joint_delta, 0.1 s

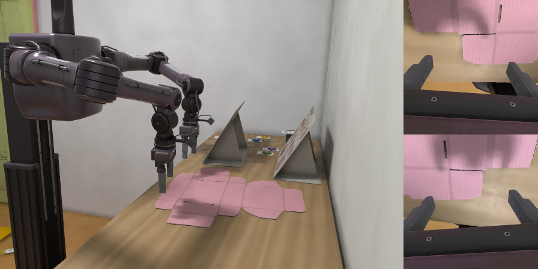R joints 85 26 -101 102 -73 -6 160, 423 -46 96, -1 8 -100, 9 -99 -8, 110. L joints 91 66 -109 108 -70 -1 127, 422 293 96, -1 -9 -100, -9 -99 9, 110. Torso joints 770. Base. Camera 737 -1063 503, -19 96 -23, 98 19 2

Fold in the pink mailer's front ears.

R509502505507493508506500 L518502494507492508505500 T478 B500500500
